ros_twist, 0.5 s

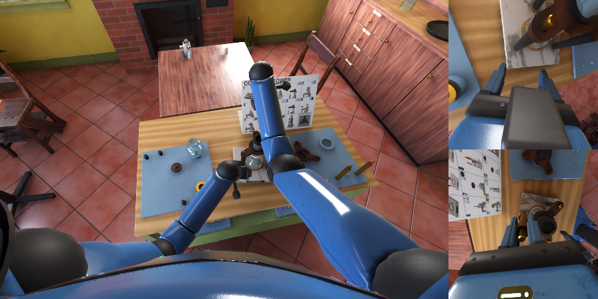R 673 -138 309, 11 -23 -97, -91 -42 0, 21. L 491 -53 130, 42 -27 -87, -16 -96 22, 69. Base. Head 3 57. Camera 101 4 917, 54 3 -84, 5 -100 0

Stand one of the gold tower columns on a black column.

right_twist: {linear: {x: 0.008, y: 0.034, z: -0.029}, angular: {x: 0.00, y: 0.00, z: -0.01}}
right_gripper: {position: 0.000}
left_twist: {linear: {x: 0.000, y: 0.000, z: 0.000}, angular: {x: 0.00, y: 0.00, z: 0.00}}
left_gripper: {position: 0.069}
cmd_vel: {linear: {x: 0.000, y: 0.000}, angular: {z: 0.000}}
head: {pan: 0.00, tilt: 0.00}
